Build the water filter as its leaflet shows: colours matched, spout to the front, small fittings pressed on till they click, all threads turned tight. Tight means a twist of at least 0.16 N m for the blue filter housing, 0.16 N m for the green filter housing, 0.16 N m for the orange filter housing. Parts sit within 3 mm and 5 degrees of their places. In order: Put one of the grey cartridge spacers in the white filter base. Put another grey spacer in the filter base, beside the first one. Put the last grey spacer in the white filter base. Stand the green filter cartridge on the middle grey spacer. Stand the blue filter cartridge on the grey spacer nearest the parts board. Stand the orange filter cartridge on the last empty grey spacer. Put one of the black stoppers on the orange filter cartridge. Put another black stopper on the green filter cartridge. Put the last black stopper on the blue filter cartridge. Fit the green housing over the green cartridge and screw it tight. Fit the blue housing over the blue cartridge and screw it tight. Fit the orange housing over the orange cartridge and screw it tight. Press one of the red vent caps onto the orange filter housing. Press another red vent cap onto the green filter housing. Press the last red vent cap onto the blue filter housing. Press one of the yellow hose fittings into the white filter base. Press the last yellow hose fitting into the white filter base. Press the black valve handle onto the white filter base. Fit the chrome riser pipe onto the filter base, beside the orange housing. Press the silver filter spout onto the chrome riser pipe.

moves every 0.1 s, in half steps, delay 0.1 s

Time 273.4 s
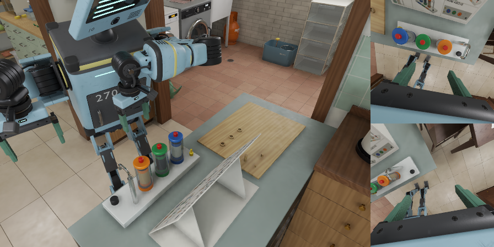C539 R397621371500600500417500444110e326595381 L453635416500600500433500425080e517590460

hold
hold
hold
hold
hold
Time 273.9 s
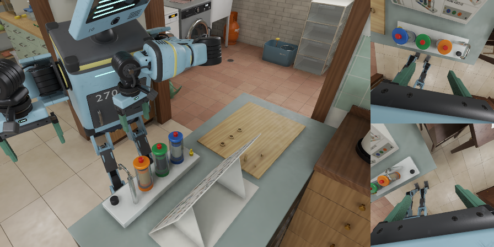C539 R397621371500600500417500444110e326595381 L453635416500600500433500425080e517590460

done
